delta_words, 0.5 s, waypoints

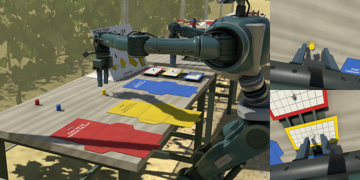R 230 439 1900, 1 100 -1, 41 0 91, 29. L -142 448 1518, 0 100 0, 41 0 91, 44. Base. Camera 503, 1 30 95, 100 -2 0

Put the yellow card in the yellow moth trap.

R right 1 down 32 near 8 tipaway 0 L right 3 down 37 near 11 tipaway 0 B500500500
